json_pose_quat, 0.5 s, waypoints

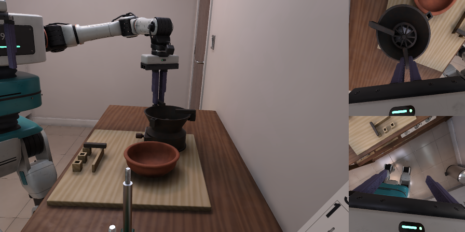R 283 -114 298, 0 0 -100, 0 -100 0, 128. L 510 346 164, -1 1 -100, -41 -91 -1, 13. Base. Camera 1084 -424 436, -51 79 -32, 83 56 7
{"right": {"position": [0.283, -0.114, 0.298], "rotation": [0.001, -1.000, 0.000, 0.000], "gripper": 0.128}, "left": {"position": [0.510, 0.346, 0.164], "rotation": [0.006, -0.978, 0.210, 0.006], "gripper": 0.013}, "base": [0.000, 0.000, 0.000]}

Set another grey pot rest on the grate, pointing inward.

{"left": {"position": [0.510, 0.346, 0.154], "gripper": 0.038}, "base": [-0.001, 0.000, 0.000]}
